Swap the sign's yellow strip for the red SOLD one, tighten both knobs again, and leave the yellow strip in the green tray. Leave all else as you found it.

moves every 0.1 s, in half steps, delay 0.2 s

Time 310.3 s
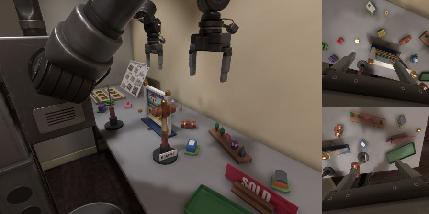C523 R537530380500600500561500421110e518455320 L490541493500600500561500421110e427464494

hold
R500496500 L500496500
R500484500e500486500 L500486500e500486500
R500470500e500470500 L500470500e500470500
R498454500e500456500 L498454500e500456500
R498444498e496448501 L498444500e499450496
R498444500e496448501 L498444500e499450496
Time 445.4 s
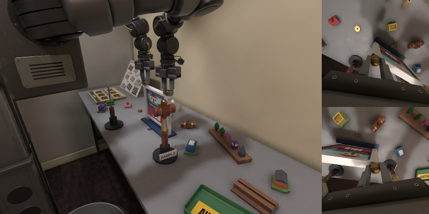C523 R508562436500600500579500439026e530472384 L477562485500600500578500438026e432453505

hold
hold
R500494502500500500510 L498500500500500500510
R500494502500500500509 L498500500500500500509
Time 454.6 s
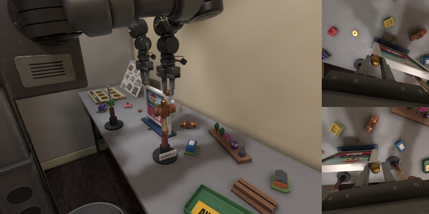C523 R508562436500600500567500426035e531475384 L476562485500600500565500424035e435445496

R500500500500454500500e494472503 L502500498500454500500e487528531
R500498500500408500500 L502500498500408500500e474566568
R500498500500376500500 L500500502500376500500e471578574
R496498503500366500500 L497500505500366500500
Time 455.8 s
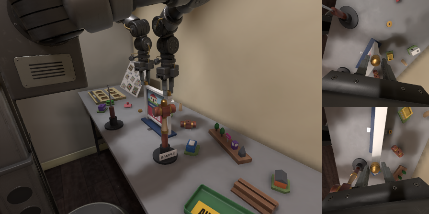C523 R508562436500600500553500585035e528464386 L476562485500600500555500583035e429463511

R500500498500366500500 L502498498500366500500
R500500500500366500500e485474509 L500500500500366500500
R500500500500368500500 L498500500500368500500
R500498500500366500500 L498500500500366500500e499514504
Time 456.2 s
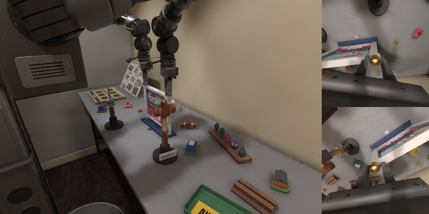C523 R508562436500600500466500594035e526460387 L476562485500600500468500595035e429466512

R500500498500366500500 L500500500500366500500e502496498
R500498500500366500500e500500500 L502500498500366500500
R500500498500368500500 L500500498500368500500e500502500
R502500500500366500500e507510495 L500500500500366500500e500500500
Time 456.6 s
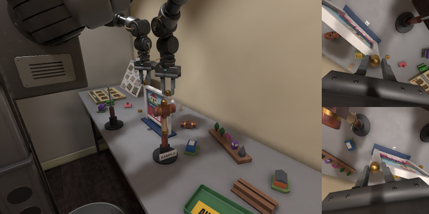C523 R508562437500600500405500532035e523455389 L476562485500600500406500534035e428469513

R500500500500366500500 L500498502500366500500
R498500502500366500500e502502500 L500498500500366500500e500496500
R500500500500366500500e500500500 L498500500500366500500e500498500
R500500500500366500500 L500500500500368500500e500498500
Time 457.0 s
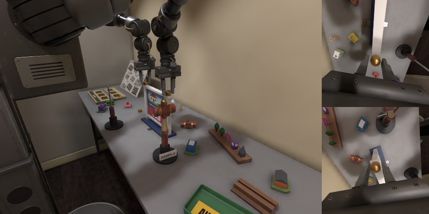C523 R508562436500600500422500438035e523455389 L477562485500600500421500439035e428470514

R500500498500368500500e502502500 L500500498500368500500e498508502
R500498500500372500500 L500500500500370500500
R500500500498398500500 L498500500500396500500e497510505
R500500500500426500500 L500500500500426500500e500500500
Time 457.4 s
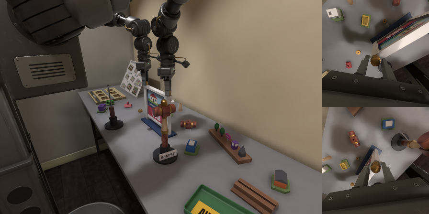C523 R508562436500600500490500401035e523455389 L476562485500600500487500401035e428470514

R498500500500446500500 L500500500500448500500
R500498500500452500500e485480509 L500500498500454500500
R498500500500454500500e447444532 L499500496500454500500e497520507
R500500500500462500465e415422548 L500500500500460500465e494546511
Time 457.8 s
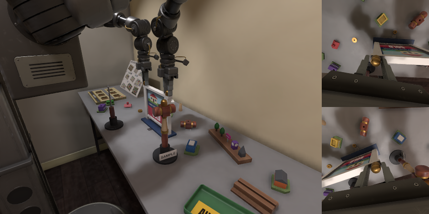C523 R508562437500600500545500411035e522454389 L476562485500600500543500410035e428471514

R500498500500478500500 L498500502500476500500
Re470478516
hold
hold
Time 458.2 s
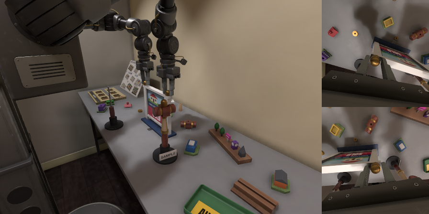C523 R508562437501600500566500425030e510443396 L476563485500600500565500424027e428477515

hold
hold
hold
R498500500500546500500e544532474 L500498502500548500500e502460491
R496500503500594500500e581568453 L500498502500596500500e506444487
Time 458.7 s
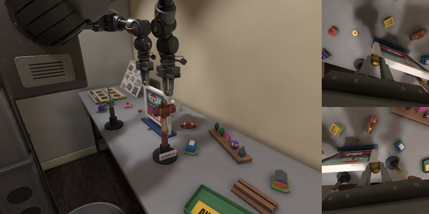C523 R508562436500600500567499425026e509442397 L476563485500600500565500424026e427477515

R498500500502626502500e581576453 L500498502500626500500
R498500500502628502500 L500498502500628500500
R498500502502630502500 L500498502500630498500e506474489
R496500503502628502500 L500498502500628498500
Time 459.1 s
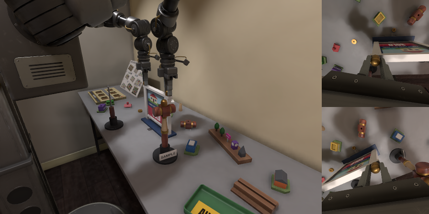C523 R508562436501600499524499403026e520451391 L476563485500600500521500402026e428470514

R498500502502630500500 L500498500500630500500
R498500502502628500500 L500498500500630500500
R498500502502628500500 L500498500500628500500
R499500504502628500500 L500498500500626500500
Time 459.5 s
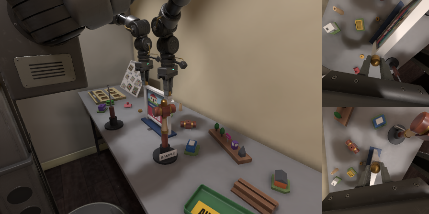C523 R508562436500600499433499426026e525459388 L476563485500600500431500428026e429465512

R499500504502628500500e511522494 L500498500500628500500
R499500504502628498500 L500498500500628500500
R499500504502628498500 L500498500500628500500
R501500504502628498500e506516497 L500498500500628500500e505474485
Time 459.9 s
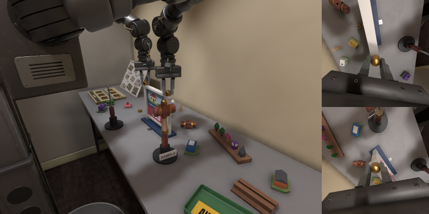C523 R508562436499600499400499491026e527462386 L476563485500600500400500494026e430462510

R501500504502628498500 L498498500500626500500e502486491
R501500504500620498500 L498498500500618500500
R501500504500580498500 L498498500500578500500
L498498500500536500500
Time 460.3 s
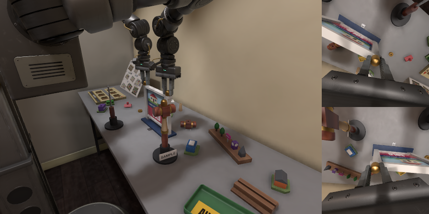C523 R508562436499600500429500570026e529466385 L477563485500600500431500572026e431459508

hold
hold
R500500502500550498500e500502500 L498498500500548500500e499504504
R500500502500600498500 L498498500500598500500e497504505
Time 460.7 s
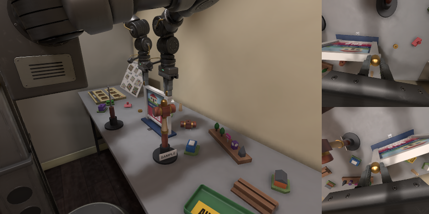C523 R508562436499600500458500591026e529468385 L477563485500600500461500592026e431458508

R500500502500630498500e498500502 L498498500500628500500
R502500502500634498500 L498498500500634500500e500502500
R502500502500634498500e500504502 L498498500500634500500
R502500502500626500500e498496502 L498498500500626500500e497506505
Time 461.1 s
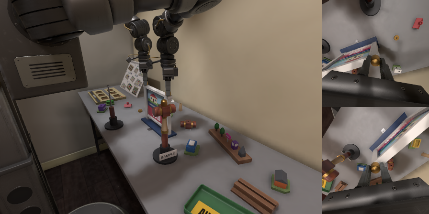C523 R508562436500600500520500598026e529469385 L477563485500600500522500598026e431458508

R500500502500586500500 L498498502500584500500
R500500502500542500500 L500500500500542500500
hold
L500500500
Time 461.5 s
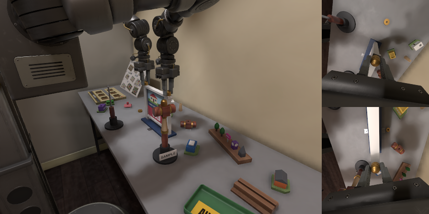C523 R508562436500600500575500566027e529468385 L476563485500600500577500564027e430459509

hold
R500500500500528500500 L500500500500528500500
R500500500500574500500 L500500500500574500500
R502500500500586500500e504512497 L500500500500586500500e502496498
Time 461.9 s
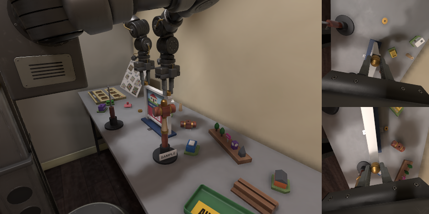C523 R508562436500600500579500562027e529469385 L476563485500600500581500559027e430458508

R502500500500558500500 L500500500500556500500
hold
R500500500
hold
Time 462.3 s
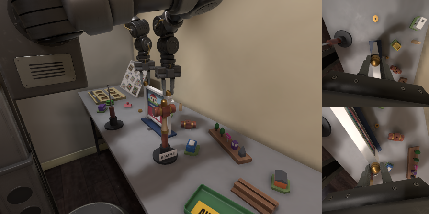C523 R508562436500600500597500525027e530470385 L476563485500600500597500523027e430458508

R500500500500502500519 L500500500500504500519
hold
hold
hold
hold
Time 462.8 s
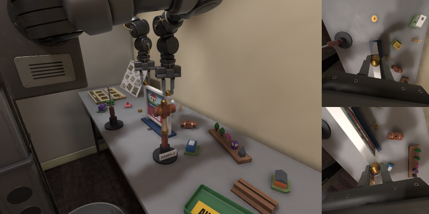C523 R508562436500600500597500523028e530470385 L476563485500600500598500521032e430458508

hold
R500496500 L498496498
R500482500e496474499 L498480498
R498462498e491450496 L498460500
R495434493e490434488 L494434499
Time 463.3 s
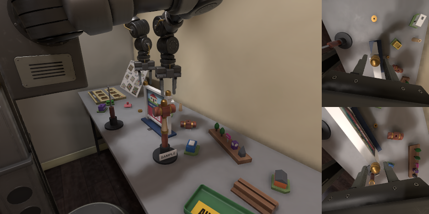C523 R508562436500600500597500522046e530469385 L476562485500600500598500520046e430457508

R487416484 L481418495
R478412471e494430469 L464414490
R470424459e488424466 L451424487
R472444460e488438470 L453444488
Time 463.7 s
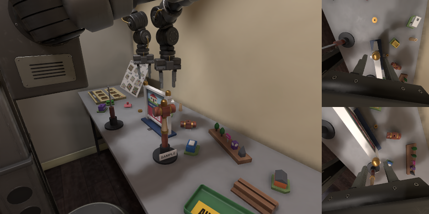C523 R506549435500600500597500522046e528456381 L474549485500600500598500520046e424447508

R478462471 L466462492
R490482488 L483482497
R497496496 L496496501
hold
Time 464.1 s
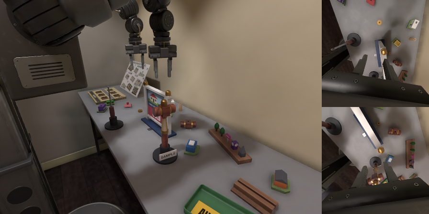C523 R502539428500600500597500522046e526447377 L466539483500600500598500520046e418441509

hold
hold
hold
hold
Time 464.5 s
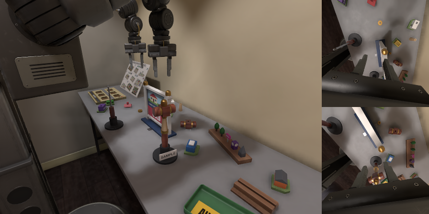C523 R502539428500600500597500522046e526447376 L466539483500600500598500520046e417440509

R500502498 L500498498
hold
hold
hold
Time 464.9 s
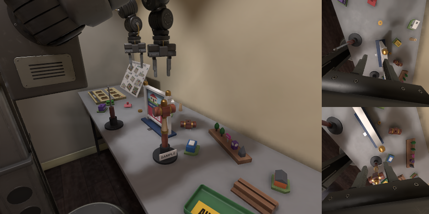C523 R501539428500600500597500522046e526447376 L466539483500600500598500520046e417440509

hold
hold
hold
hold
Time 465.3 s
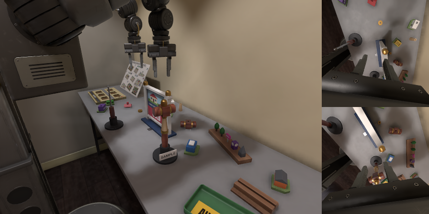C523 R501539428500600500597500522046e527447376 L466539482500600500598500520046e417440509

R500500500
hold
hold
hold
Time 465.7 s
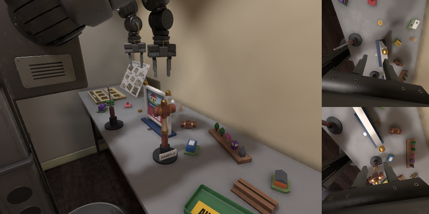C523 R501539428500600500597500522046e527447376 L466539482500600500598500520046e417440509

hold
hold
hold
hold
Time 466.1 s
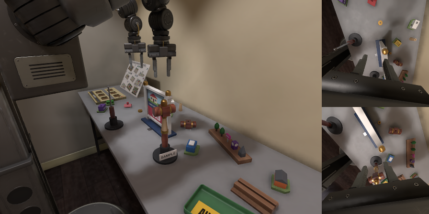C523 R501539428500600500597500522046e527447376 L466539482500600500598500520046e417440509

done
